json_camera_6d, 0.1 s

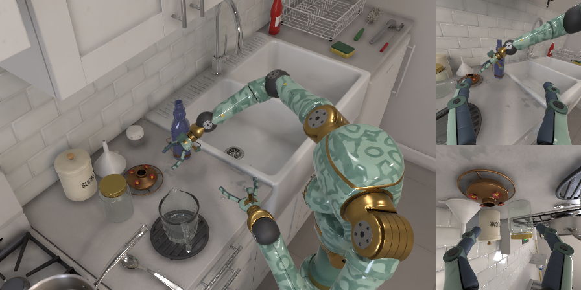R -157 45 1407, -71 68 17, 45 62 -64, 68, tips 0 -39 96, 0 39 96. L 56 108 1187, -35 -60 72, 94 -24 26, 83, tips 0 50 96, 0 -49 97. Camera 1128, 1 -72 -70
{"right": {"position": [-0.157, 0.045, 1.407], "rotation": [0.543, 0.383, 0.747, 0.445, 0.624, -0.643], "gripper": 0.068, "thumb": [0.000, -0.039, 0.096], "index": [0.000, 0.039, 0.096]}, "left": {"position": [0.056, 0.108, 1.187], "rotation": [-0.020, -0.761, -0.649, 0.936, -0.243, 0.256], "gripper": 0.083, "thumb": [0.000, 0.050, 0.096], "index": [0.000, -0.049, 0.097]}}

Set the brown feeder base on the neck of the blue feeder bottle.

{"right": {"position": [-0.160, 0.045, 1.416], "rotation": [0.544, 0.433, 0.719, 0.366, 0.649, -0.667], "gripper": 0.068, "thumb": [0.000, -0.040, 0.096], "index": [0.000, 0.039, 0.096]}, "left": {"position": [0.056, 0.108, 1.188], "rotation": [-0.020, -0.761, -0.649, 0.936, -0.243, 0.256], "gripper": 0.083, "thumb": [0.000, 0.050, 0.096], "index": [0.000, -0.049, 0.097]}}
